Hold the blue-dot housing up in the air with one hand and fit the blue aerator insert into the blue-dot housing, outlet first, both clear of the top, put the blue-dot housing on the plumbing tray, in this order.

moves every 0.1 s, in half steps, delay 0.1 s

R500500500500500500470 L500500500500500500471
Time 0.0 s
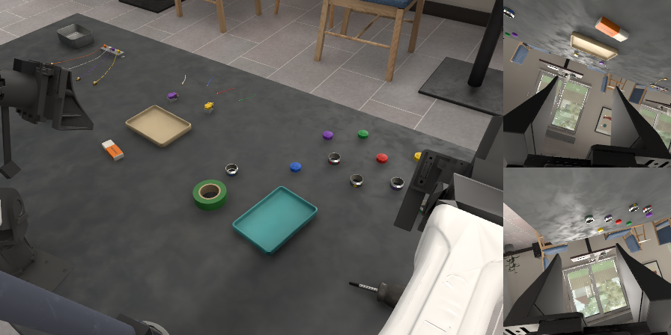C542 R563616344524562574409488539075 L420617411555558560421514559075

R490504503498500511500 L510498507496502501500
R472512509494500529500 L526494518490504503500
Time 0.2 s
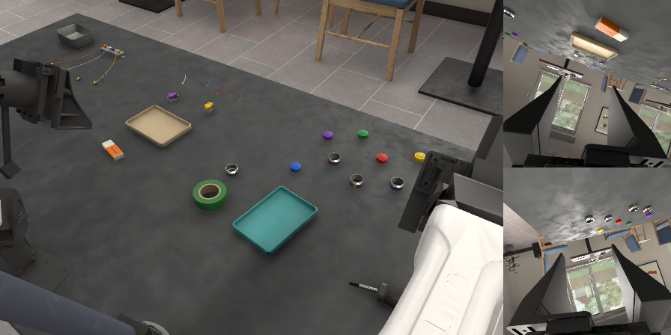C542 R563616344524563574409488539053 L420617411555558560421514559055

R450520513489502551500 L549492528483506508500
R435522517485508569500 L569488535481506512500
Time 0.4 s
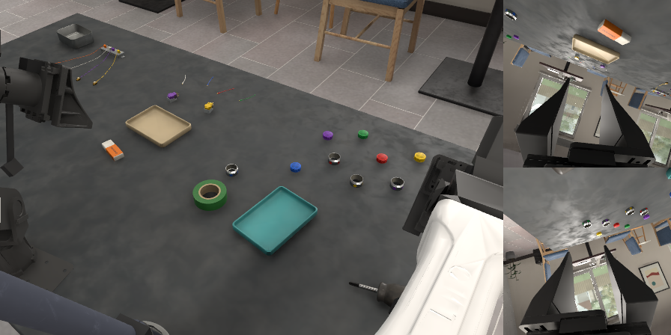C542 R561618344518566573410480540045 L423617412556561556422517560046

R425520517480512580500 L587492535482506516500
R420514517477514585500 L596498528485506516500
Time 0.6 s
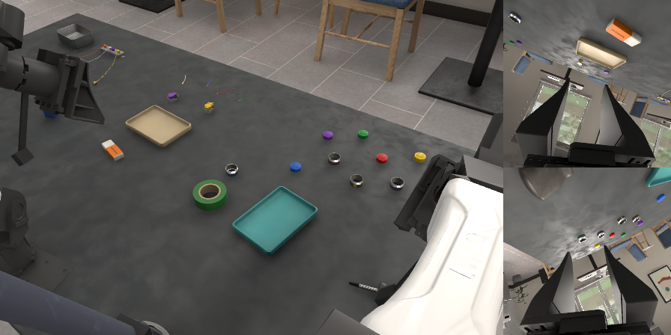C542 R555621346505572569417464544045 L429617414555567551422518560046

R424504515474516585500 L603504520488506517500
R426496515469520586500 L606508515489506516500
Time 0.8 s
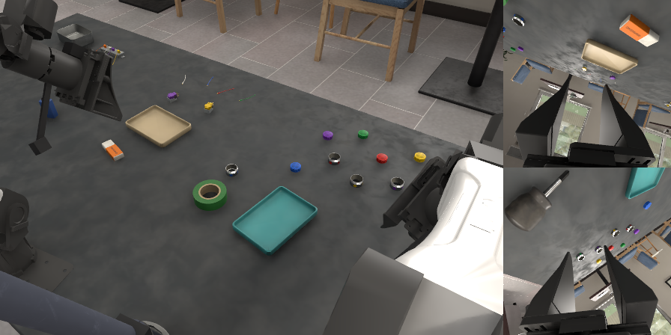C542 R549622347490576564430449550045 L437617416552572546423517561046

R431490515465522584500 L608510511494506515500
R436484515463524581500 L608512504495506514500
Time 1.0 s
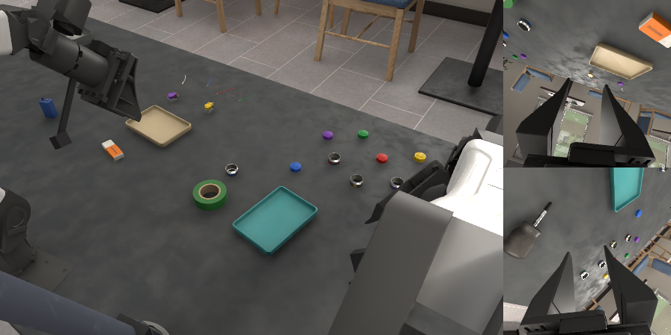C542 R543622348474578557448439559045 L445618417549576542423515562046

R444480519462524579500 L605514496500506513500
R451474525458526577500 L604514492501504512500
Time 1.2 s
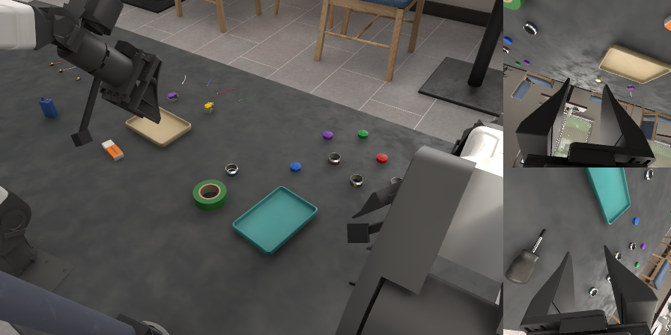C542 R538622349460576551467436570045 L454620417546579540424513563046

R459472529455528577500 L604516485503504510500
R466470531453528573500 L603518480503504510500
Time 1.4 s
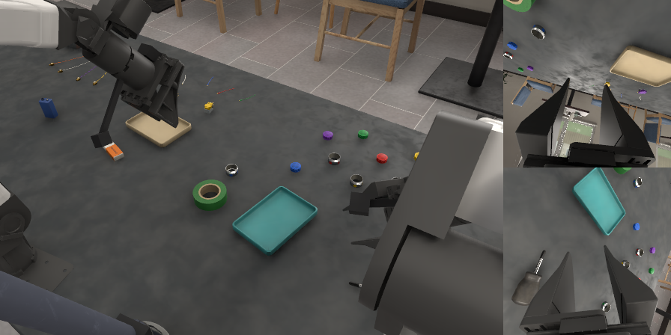C542 R534620351447572545487441579045 L462621416544581539424510564046

R474472532451528572500 L602520473504504509500
R481474537449528571500 L603520467506504508500
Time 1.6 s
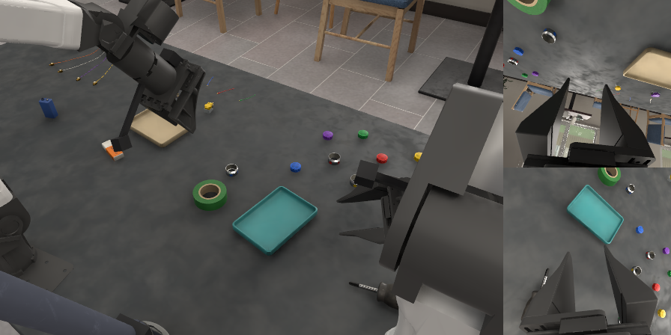C542 R531618353436566540506452587045 L470623413541582539425507565046

R488478537449526566500 L597520462506504505500
R493482538453524558500 L585518463506504505500
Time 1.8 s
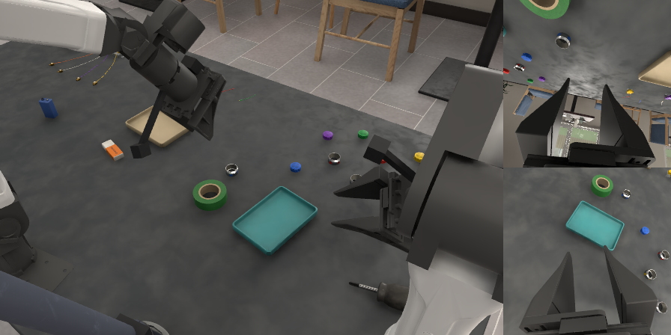C542 R529616355427558537521469592045 L478625410540583539425504567046

R497486532461520547500 L569514468505504504500
R500490527469516536500 L554510475
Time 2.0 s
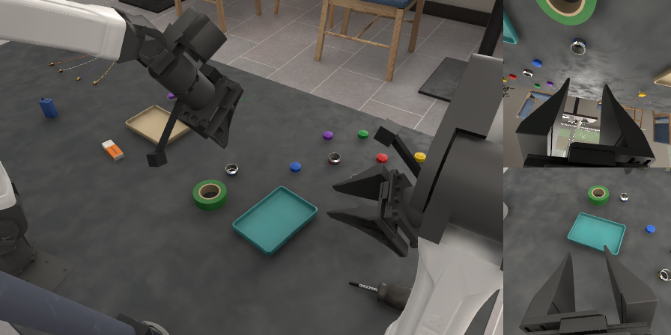C542 R529615358421550534531485594045 L484627407539583540426502568046

R502492519479510526500 L537506482503502500500
hold
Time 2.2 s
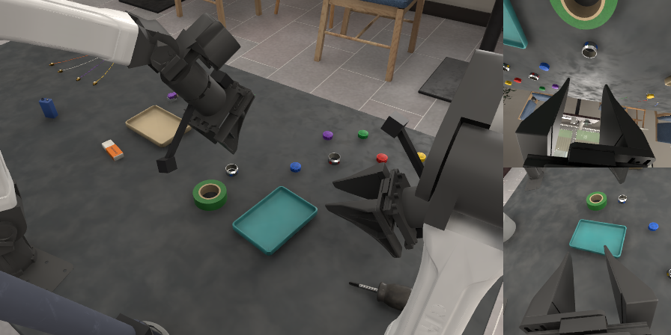C542 R529614360418546534537497593045 L488628405538583540427501568046

hold
hold
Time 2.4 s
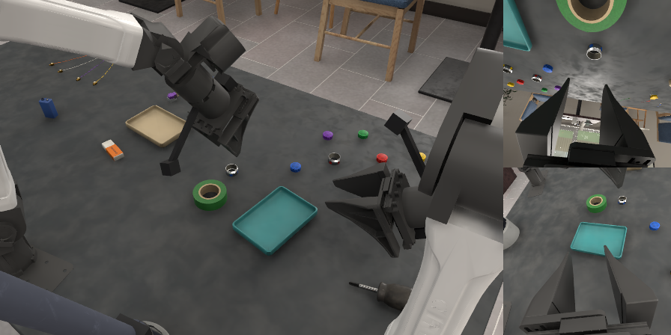C542 R529614361417544534537500593045 L489628404538583540427500569046

R499496506 L510500503
L507514502503500500500
L501532502502502503500
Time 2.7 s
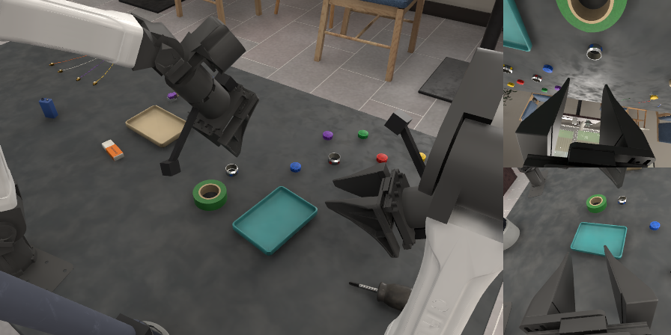C542 R529614361417544534537500593045 L489628404538583540427500569046

L496548508504500505500
L491560512
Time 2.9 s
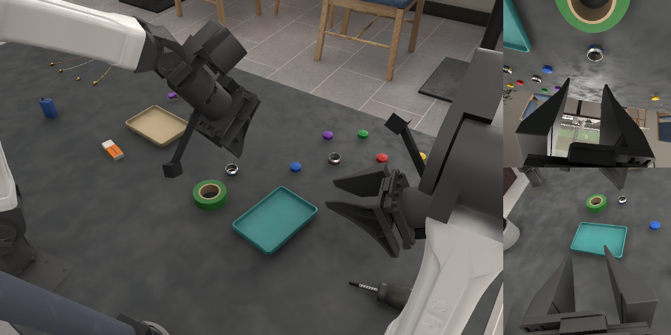C542 R529614361417544533537500593045 L490630404539583540428500569046

L491564512505498506500
L493562510
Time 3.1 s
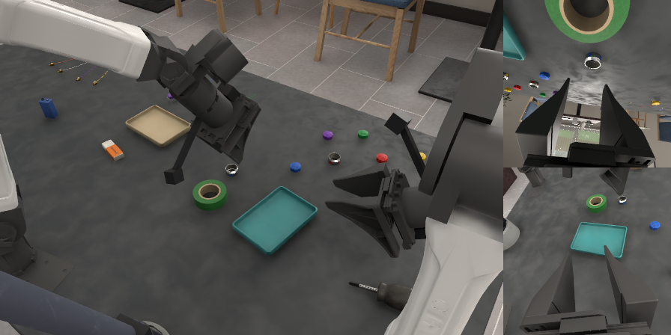C542 R529614361417544533537500593045 L489635405538583541428499569046

L493554510
L495544506
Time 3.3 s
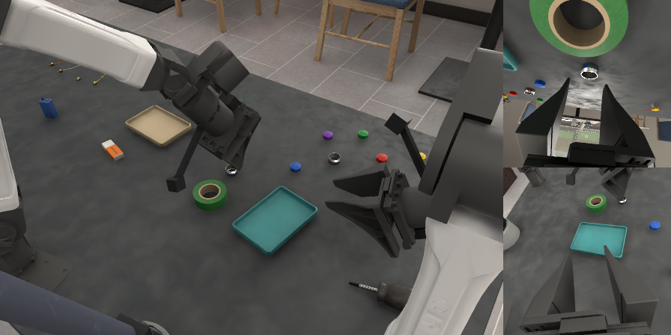C542 R529614361417544533537500593045 L489638406537583542427497568046

L495530506
L494522505
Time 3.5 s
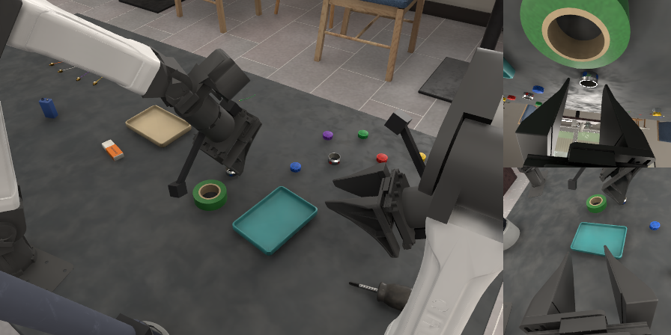C542 R529614361417544533537500593045 L489642406537583542427497569046

hold
hold
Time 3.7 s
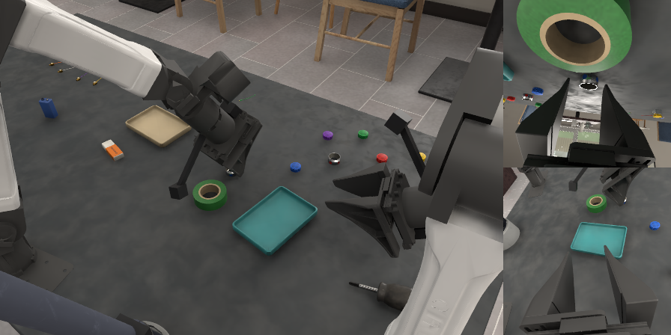C542 R529614361417544533537500593045 L489643406537583542427497569046

hold
L494512505501500504472
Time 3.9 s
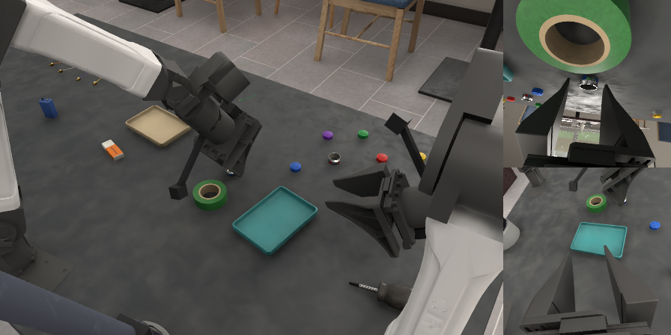C542 R529614361417544533537500593045 L489643406537583542427497569046

hold
hold
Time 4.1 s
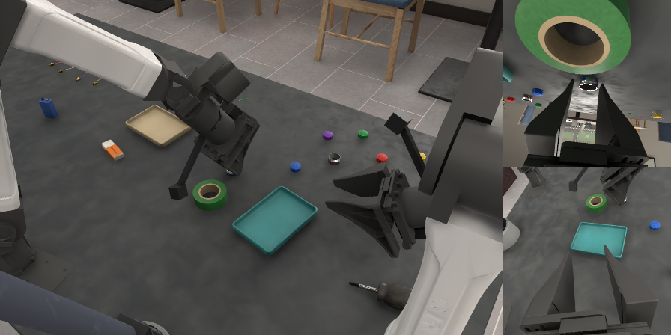C542 R529614361417544533537500593045 L489643406537583542427497569025

L494508505501498502492
L494504505
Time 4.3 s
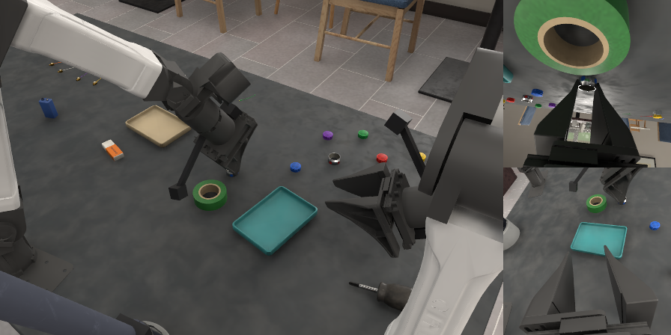C542 R529614361417544533537500593045 L489643406537583542427497569023

L498484507502496499500
L502458506502494496500
L513432490500490493500
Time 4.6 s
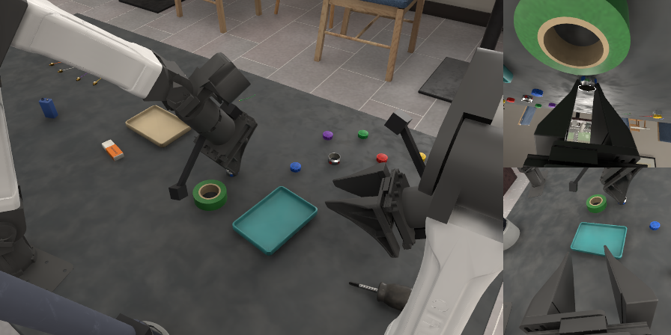C542 R529614361417544533537500593045 L489643406537583542427497569023

L530410473499486488500
L553414445498482487500
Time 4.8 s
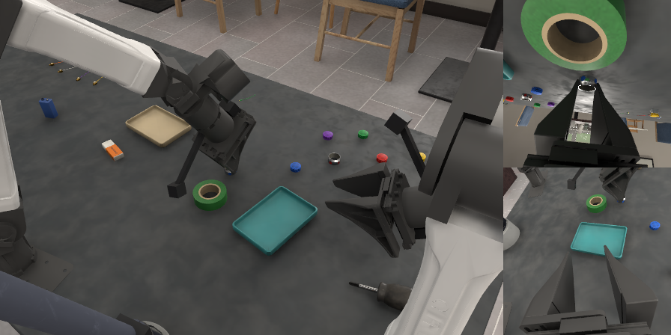C542 R529614361417544533537500593045 L489642405536583542427497568023

L570428417495480486500
L579438398493476488500
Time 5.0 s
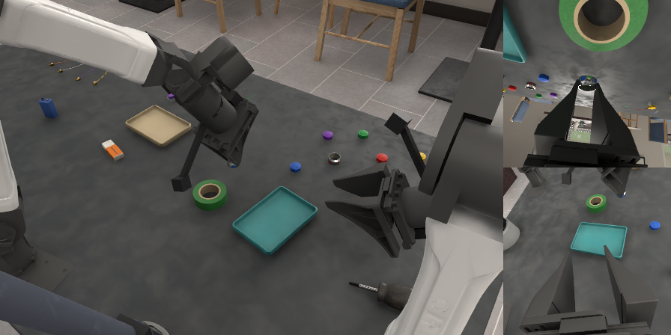C542 R529614361417544533537500593045 L492634402536583543423501563023

L579444395493474488500
L577450397492474489500
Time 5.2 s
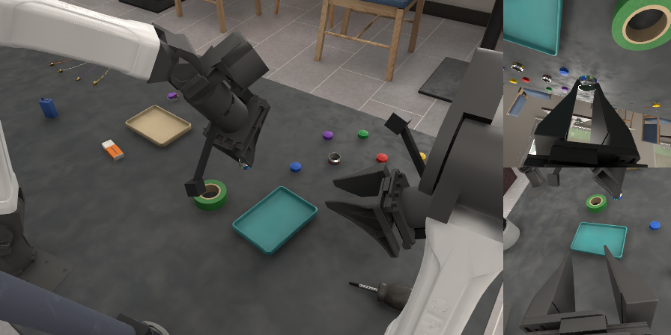C542 R529614361417544533537500593045 L499628393537582543419506558023

L573454397492474489500
L569456405493476490500
